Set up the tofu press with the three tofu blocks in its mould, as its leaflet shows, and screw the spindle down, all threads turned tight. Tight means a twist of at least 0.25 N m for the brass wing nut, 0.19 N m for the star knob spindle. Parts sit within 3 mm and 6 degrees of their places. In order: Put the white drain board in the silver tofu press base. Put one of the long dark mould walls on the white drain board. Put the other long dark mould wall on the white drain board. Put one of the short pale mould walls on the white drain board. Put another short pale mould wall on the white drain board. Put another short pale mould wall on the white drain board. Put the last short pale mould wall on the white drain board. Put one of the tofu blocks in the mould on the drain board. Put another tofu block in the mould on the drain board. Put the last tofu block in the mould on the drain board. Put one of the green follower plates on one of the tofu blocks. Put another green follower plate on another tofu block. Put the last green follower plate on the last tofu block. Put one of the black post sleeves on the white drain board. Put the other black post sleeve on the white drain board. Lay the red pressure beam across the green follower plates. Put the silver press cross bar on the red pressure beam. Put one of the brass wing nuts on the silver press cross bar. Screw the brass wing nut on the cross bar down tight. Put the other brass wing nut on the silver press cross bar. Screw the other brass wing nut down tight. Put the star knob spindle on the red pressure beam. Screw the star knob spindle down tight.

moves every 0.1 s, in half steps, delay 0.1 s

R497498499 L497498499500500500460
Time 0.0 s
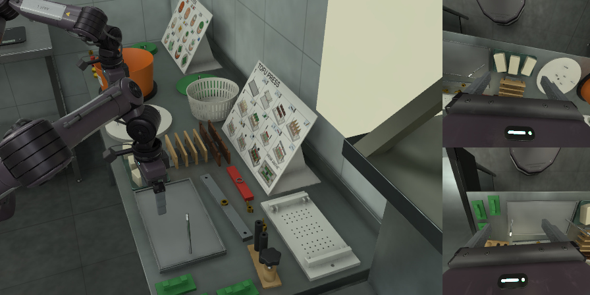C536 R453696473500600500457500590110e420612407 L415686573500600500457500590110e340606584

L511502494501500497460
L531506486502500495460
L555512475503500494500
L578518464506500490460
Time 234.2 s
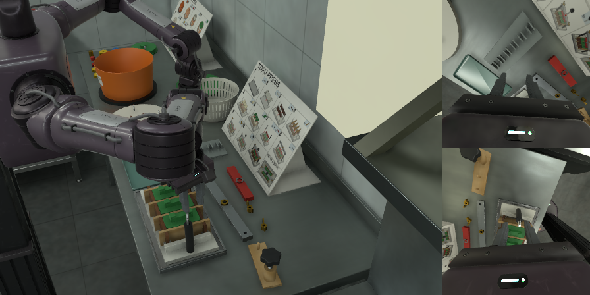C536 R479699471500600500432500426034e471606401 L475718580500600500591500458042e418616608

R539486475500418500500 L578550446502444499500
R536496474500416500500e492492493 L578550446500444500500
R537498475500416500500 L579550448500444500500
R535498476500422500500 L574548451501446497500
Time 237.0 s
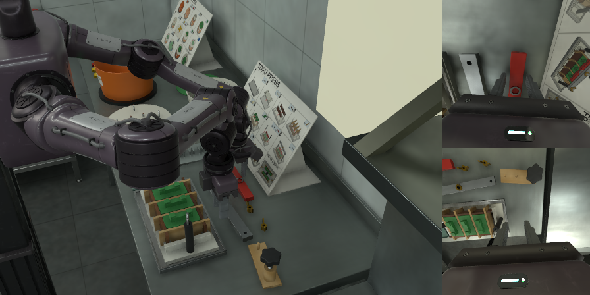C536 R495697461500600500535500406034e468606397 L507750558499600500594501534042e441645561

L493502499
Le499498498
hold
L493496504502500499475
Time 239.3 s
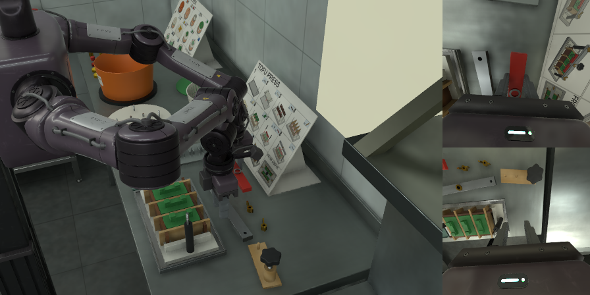C536 R495697461500600500535500406034e468606397 L503736556500600501594499534029e439632580

L439436447
L425460434
L417478427e491496516
L413486424e498484505
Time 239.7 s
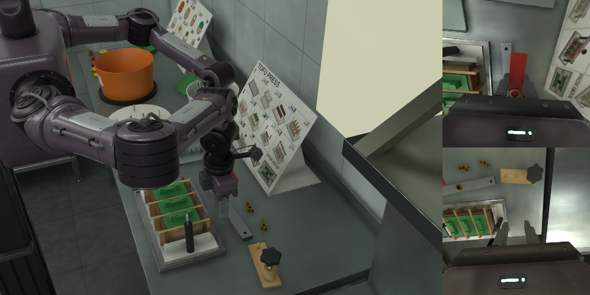C536 R495697461500600500535500406034e468606397 L490723544500600501594499534029e436628588

L411488423498500501500e506484494
L411488423e510482485
L412490425e514486479
Re503496505 L418492428e516486471
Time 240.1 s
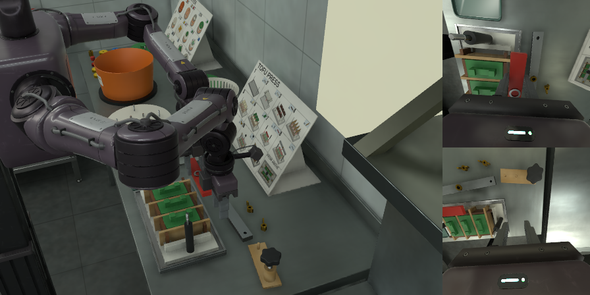C536 R495697461500600500535500406034e468606397 L470721527500600501594499534029e437624585

L435496444e516486471
L454502461e512494475
L474512482e505508488
L490518494e502512495
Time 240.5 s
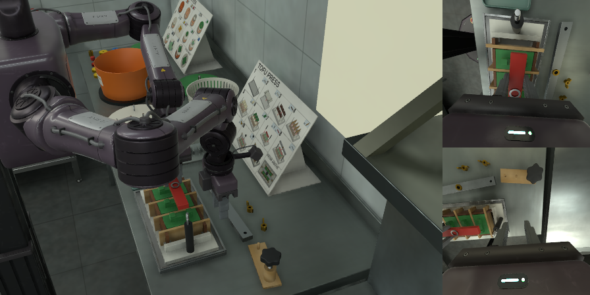C536 R495697461500600500535500406034e468605397 L458721515500600501594500534029e440623580

L498516501e501510497
L498510501e501508497
Le500504500
L496500500
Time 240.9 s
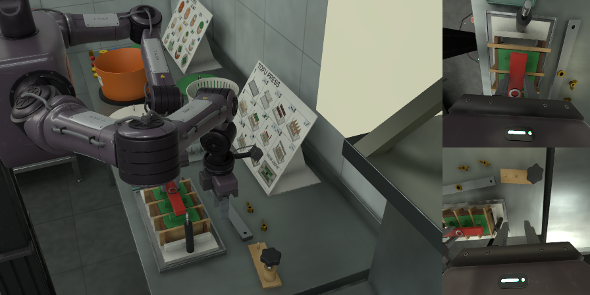C536 R495697461500600500535500406034e468605397 L458725515500600500594500534029e440625580

hold
hold
hold
hold
L501498502
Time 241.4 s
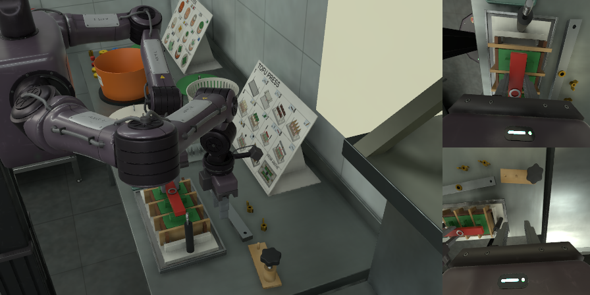C536 R495697461500600500535500406034e468605397 L457725515500600500594500534029e440625580

L504498503
hold
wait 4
L498500501
hold
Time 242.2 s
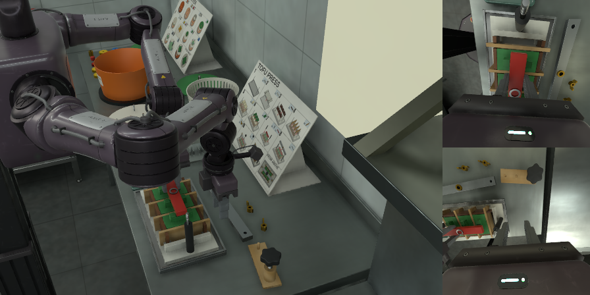C536 R495697461500600500535500406034e468605397 L458725515500600501594500534029e440625579

hold
L497498499
L498498496499498498500
L499502498
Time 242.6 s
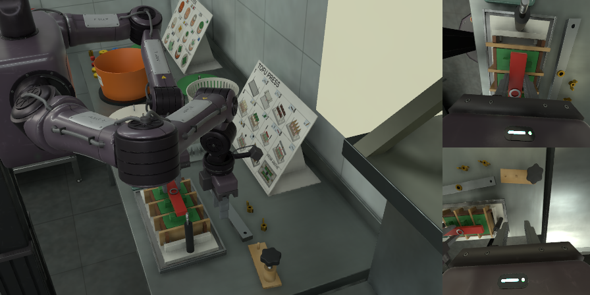C536 R495697461500600500535500406034e468605397 L459725515500600500594500535029e440625579

L499506498
L498506501
L496506502
L496508502
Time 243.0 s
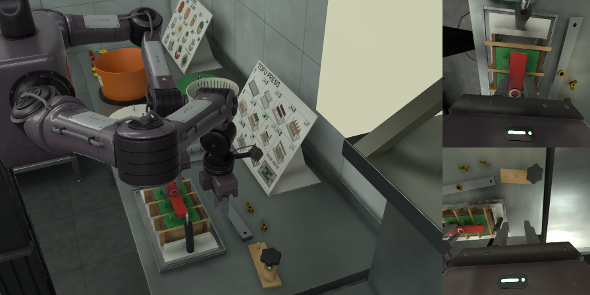C536 R495697461500600500535500406034e468605397 L459727515500600500594500535029e440626579

L498508501
L497506499
hold
hold
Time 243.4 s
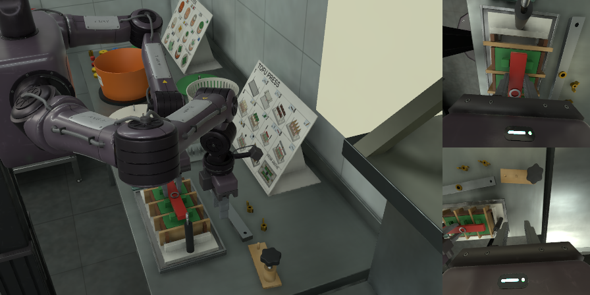C536 R495697461500600500535500406034e468605397 L459728515500600501594500535029e440627578

hold
L496500502500500500511
hold
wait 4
L498498501
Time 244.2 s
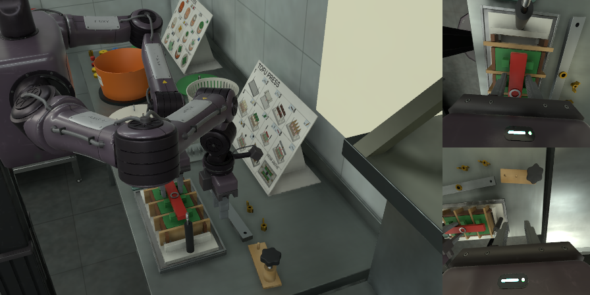C536 R495697461500600500535500406034e468605397 L459728515500600500594500535040e440627578

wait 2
R497512524500484500510 L498480501
R499528548500466500500 L496462502
R499544569500450500500 L495448512500504500500
R498554585500438500500 L495438523500512500500e494454522
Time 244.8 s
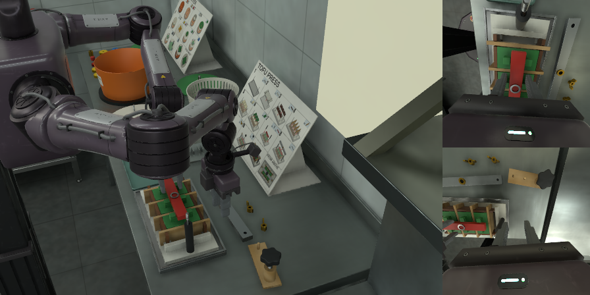C536 R495703470500600500556500417034e474605406 L458721515500600500594499534040e440623581

R498558592500432500500e550508600 L490434549500526500500e481440540
R499558594502432499500 L486436571500540500500e466422555
R499556594502432499500 L481440587500550500500e451424565
R498558592502430499500 L477446597501556502500e437440573
